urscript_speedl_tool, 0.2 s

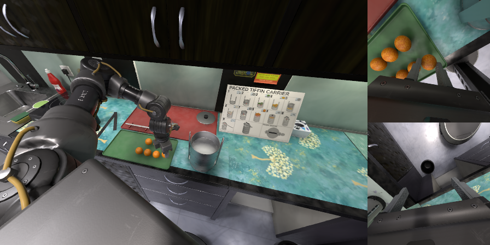R 606 335 -108, 0 100 0, -84 0 54, 110. L -98 600 394, 0 100 0, 47 0 -88, 37. Base. Head 33 44. Camera 663, 0 70 72, 100 0 0

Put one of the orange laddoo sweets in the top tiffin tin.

speedl(in_tool([0.000, 0.000, 0.000, 0.00, 0.00, 0.00]), a=5) # right
rq_move(0) # right
speedl(in_tool([0.062, 0.077, -0.182, 0.00, 0.02, -0.62]), a=5) # left
rq_move(178) # left
set_base([0.000, 0.000, 0.00])
set_head([0.00, 0.00])
